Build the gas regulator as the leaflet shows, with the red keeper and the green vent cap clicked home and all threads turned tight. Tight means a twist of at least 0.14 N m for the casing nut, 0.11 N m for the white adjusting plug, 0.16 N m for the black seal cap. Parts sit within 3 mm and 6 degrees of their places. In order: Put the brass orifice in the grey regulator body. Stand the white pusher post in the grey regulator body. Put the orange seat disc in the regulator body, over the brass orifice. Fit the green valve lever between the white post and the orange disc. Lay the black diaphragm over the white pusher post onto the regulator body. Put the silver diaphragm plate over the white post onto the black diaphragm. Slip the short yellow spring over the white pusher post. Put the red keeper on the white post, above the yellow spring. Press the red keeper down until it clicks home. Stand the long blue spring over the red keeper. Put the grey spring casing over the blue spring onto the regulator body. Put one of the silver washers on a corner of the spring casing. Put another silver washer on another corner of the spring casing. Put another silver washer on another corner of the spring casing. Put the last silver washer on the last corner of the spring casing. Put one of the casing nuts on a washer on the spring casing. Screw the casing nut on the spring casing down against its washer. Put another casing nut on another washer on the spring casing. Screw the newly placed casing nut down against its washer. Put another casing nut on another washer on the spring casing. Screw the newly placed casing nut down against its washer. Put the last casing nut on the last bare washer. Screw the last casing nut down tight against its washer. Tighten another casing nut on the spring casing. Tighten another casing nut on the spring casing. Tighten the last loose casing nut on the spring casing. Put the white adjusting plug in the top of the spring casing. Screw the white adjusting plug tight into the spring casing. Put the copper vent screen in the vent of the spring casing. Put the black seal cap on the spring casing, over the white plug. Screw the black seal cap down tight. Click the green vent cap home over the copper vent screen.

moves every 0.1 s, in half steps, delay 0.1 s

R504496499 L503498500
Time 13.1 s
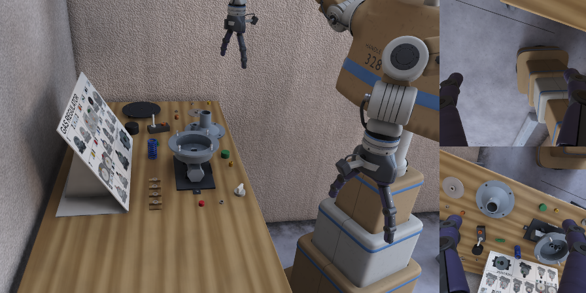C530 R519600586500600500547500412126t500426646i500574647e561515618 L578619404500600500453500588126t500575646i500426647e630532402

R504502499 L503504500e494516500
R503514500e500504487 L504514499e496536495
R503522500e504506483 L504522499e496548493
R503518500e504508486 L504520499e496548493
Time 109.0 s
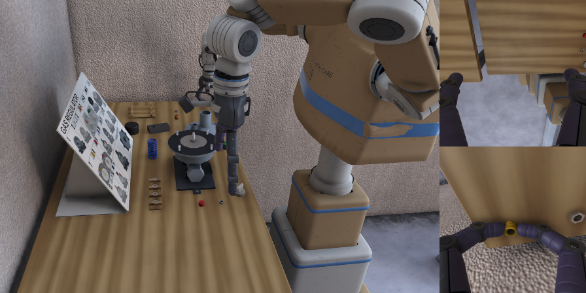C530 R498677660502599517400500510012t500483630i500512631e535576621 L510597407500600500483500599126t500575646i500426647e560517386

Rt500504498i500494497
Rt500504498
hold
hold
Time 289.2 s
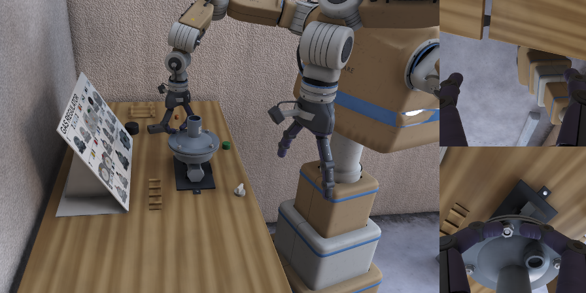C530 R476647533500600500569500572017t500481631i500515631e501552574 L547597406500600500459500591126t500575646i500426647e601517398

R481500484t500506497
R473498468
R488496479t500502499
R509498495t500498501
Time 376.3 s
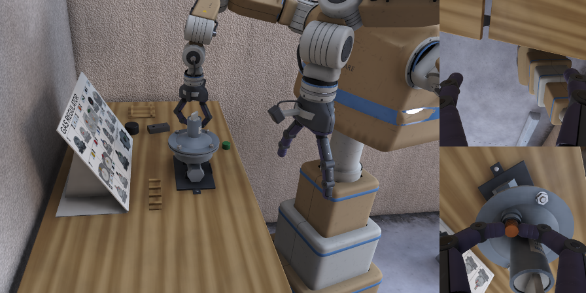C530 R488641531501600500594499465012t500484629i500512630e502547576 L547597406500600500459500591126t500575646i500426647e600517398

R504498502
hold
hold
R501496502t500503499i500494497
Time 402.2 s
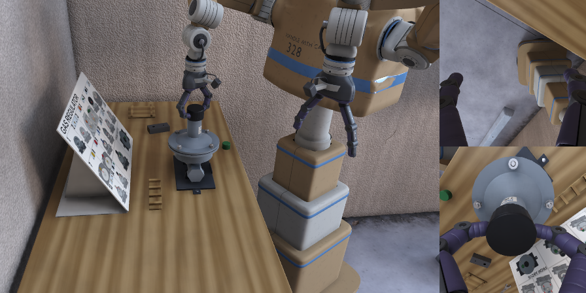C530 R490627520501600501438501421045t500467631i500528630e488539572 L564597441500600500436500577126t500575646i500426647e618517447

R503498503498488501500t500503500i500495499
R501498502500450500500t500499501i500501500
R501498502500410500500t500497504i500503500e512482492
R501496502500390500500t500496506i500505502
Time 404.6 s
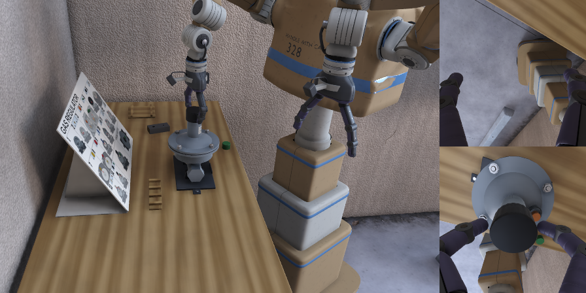C530 R490627520500600500448500586060t500462638i500538639e494530570 L564597441500600500437500577126t500575646i500426647e618517447

R500498503499388498500e500504497
R500498503500386500500
R503498503500396500500
R503496503500434500500
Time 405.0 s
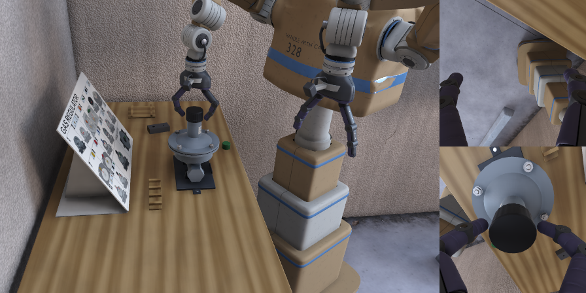C530 R490627520500600500404500528060t500462638i500538639e494530570 L564597441500600500436500577126t500575646i500426647e618517447

hold
hold
hold
Rt500507495i500488492
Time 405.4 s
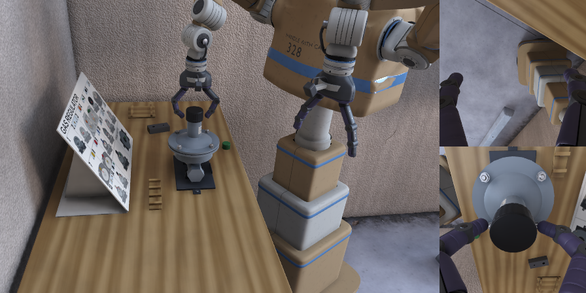C530 R490626520500600501401500489060t500462638i500538639e495528570 L564597441500600500436500577126t500575646i500426647e618517447

Rt500512492
Rt500510493
Rt500502501i500499501
Rt500501504i500492501
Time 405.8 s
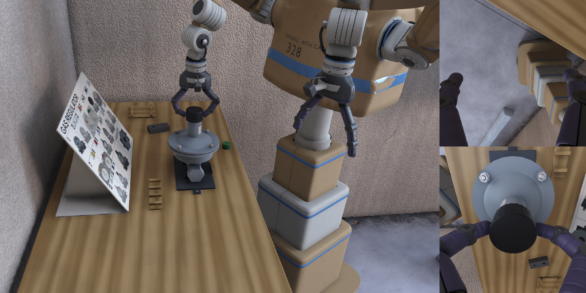C530 R490627520500600501401500489047t500468633i500532633e495528570 L564597441500600500437500577126t500575646i500426647e618517447

Rt500507502i500484498
R501498502500522500500t500508499i500483496
R503500503500564500500t500510495i500484492
R503498503500594500500
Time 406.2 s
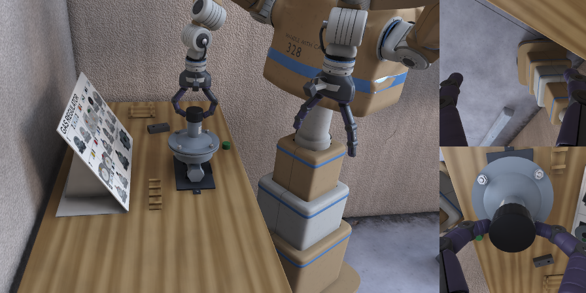C530 R490626520500600501400500502046t500468636i500531635e495528570 L564597441500600500437500577126t500575646i500426647e618517447

R503498503500604500500t500509495
R503498503498606501500
R503496503498606501500
R503496503500606500500
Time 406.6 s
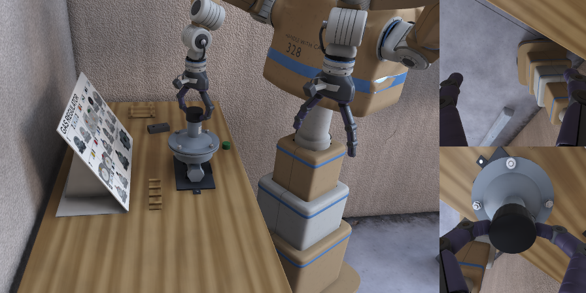C530 R490627520500600500429500571045t500468635i500530634e492533571 L564597441500600500437500577126t500575646i500426647e618517447

R503496503500606500500
R504496502500606500500
R503496500500606500500
R501494502500604500500t500510495i500485493e502506493
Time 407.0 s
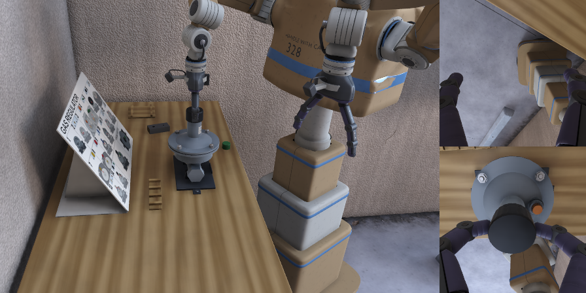C530 R490627520500600500501500600046t500468634i500530633e489537572 L564597441500600500437500577126t500575646i500426647e618517447

R501494502500604500500
R503494500501606502500e505500493
R501494502500606500500e505498493
R501494502500606500500e505496496
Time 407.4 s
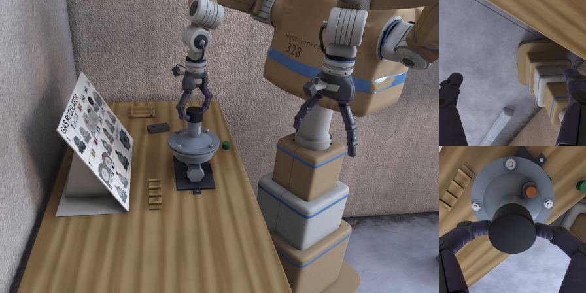C530 R490627520500600500571500570045t500468634i500530633e488539572 L564597441500600500437500577126t500575646i500426647e618517447

R501494502500606500500
R501494502500604500500e503500495
R501494502500606500500e505496496
R503494503501606502500e505498496
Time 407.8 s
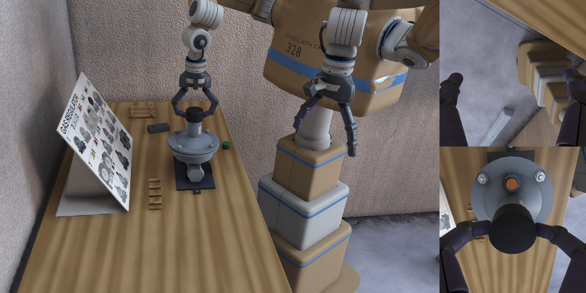C530 R490627520501600500600499498045t500468634i500530633e488539572 L564597441500600500437500577126t500575646i500426647e618517447

R501494502500604500500e503498497
R501494502500604500500
R501494504500604500500e502500496
R501494504500606500500
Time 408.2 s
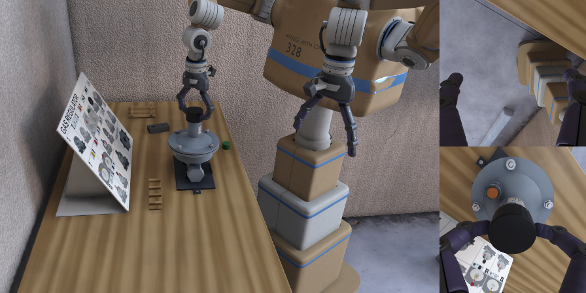C530 R490627520501600500570500429045t500468634i500530633e488539571 L564597441500600500437500577126t500575646i500426647e618517447

R501494504501606502500e505498496
R501494504500606500500
R503494503500604500500e505496496
R501494504500606500500
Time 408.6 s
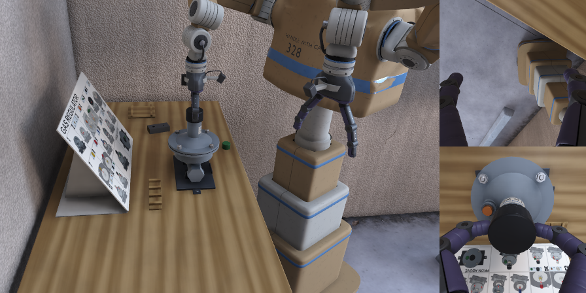C530 R490627520501600500499500400045t500468633i500530632e488539572 L564597441500600500436500577126t500575646i500426647e618517447

R501494504500604500500e500504497
R503494503500584500500e505496496
R503494503500540500500
hold
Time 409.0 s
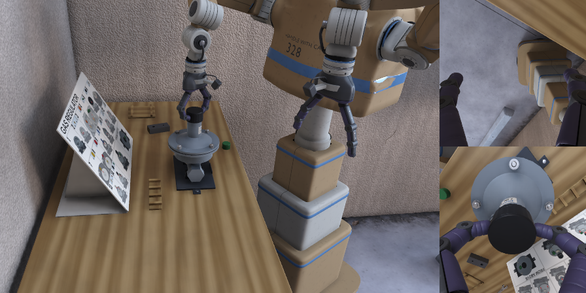C530 R490627520500600500438500421045t500468633i500530632e489539572 L564597441500600500437500577126t500575646i500426647e618517447

hold
R503494503500496500500t500507497i500489496
R503492503500486500500t500503499i500496499
R503492503500450500500t500499502i500501502
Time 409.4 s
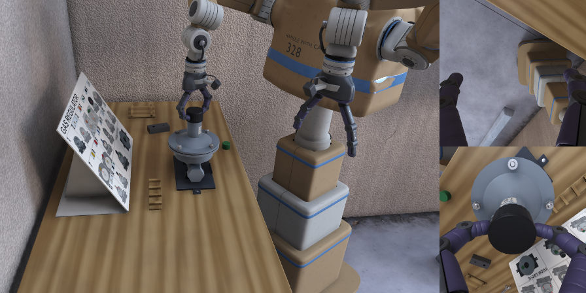C530 R490627520501600500439501421046t500468634i500531633e489538572 L564597441500600500437500577126t500575646i500426647e618517447

R503492503500410500500t500497505i500502505
R501494504500390500500t500496505i500503505
R501498504500388500500e513480494
R500498503500390500500t500499501i500502502
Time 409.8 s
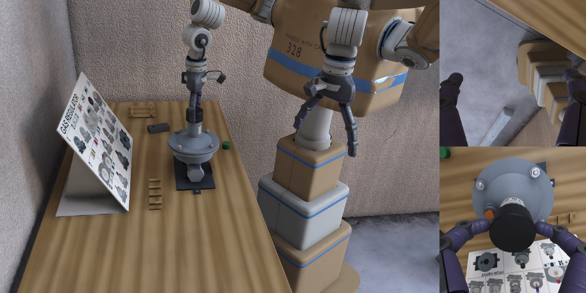C530 R490627520500600500501500400053t500464639i500534638e490536571 L564597441500600500436500577126t500575646i500426647e618517447

R500498503500388500500t500499499i500502501
R501498504500386500500i500502500
R501496504500388500500t500498499i500502500
R501498504500386500500e502500499
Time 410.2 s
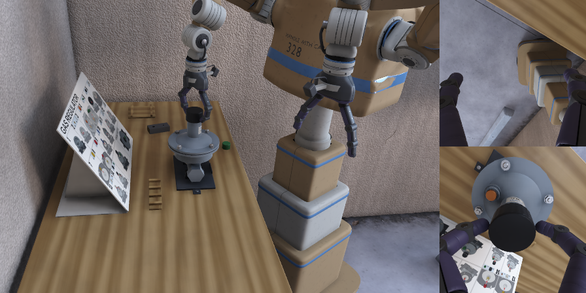C530 R490627520500600501567500426056t500463638i500536639e493531570 L564597441500600500436500577126t500575646i500426647e618517447

R503498503499388498500
R500498503499388498500i500501500e500504497
R500496503500388500500e499506498
R501498504500386500500e497508497
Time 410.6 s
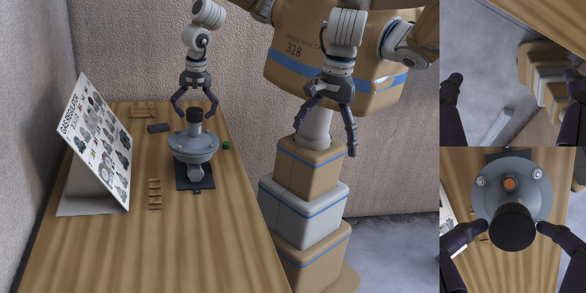C530 R490627520501600500599499511059t500462638i500537639e493530571 L564597441500600500436500577126t500575646i500426647e618517447

R503498503500386500500
R501498502500386500500e502502496
R501496502498388501500
R501498504500386500500e499506498
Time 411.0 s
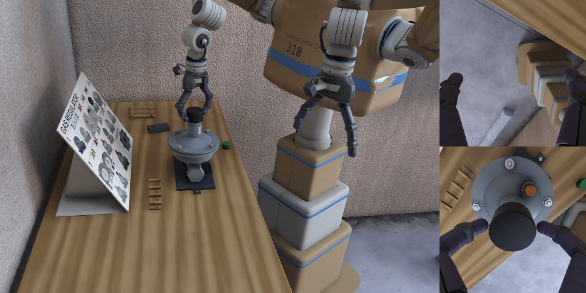C530 R490627520500600501557499582059t500462638i500538639e493530570 L564597441500600500437500577126t500575646i500426647e618517447

R501498504500388500500e496510498
R501498504500388500500
R500496503500396500500e503500497
R503498503500432500500
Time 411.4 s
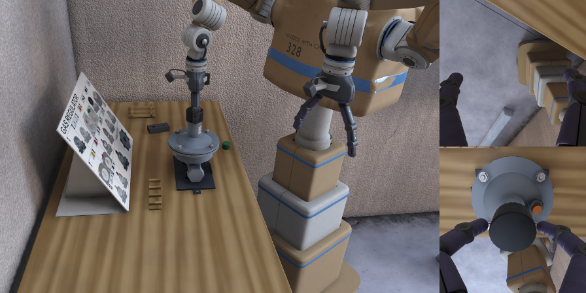C530 R490627520500600500488500599059t500462638i500538639e493530570 L564597441500600500436500577126t500575646i500426647e618517447

hold
R500496503
R500496503499500498500
hold
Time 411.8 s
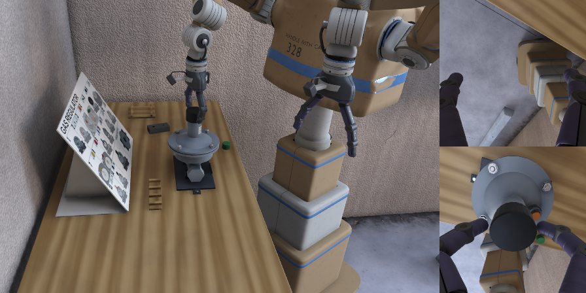C530 R490626520500600500459500591059t500462638i500538639e493530570 L564597441500600500436500577126t500575646i500426647e618517447

R501498504500500500500
Rt500502498i500494492
Rt500511493i500493496
Rt500508498i500490499
Rt500499500i500497497
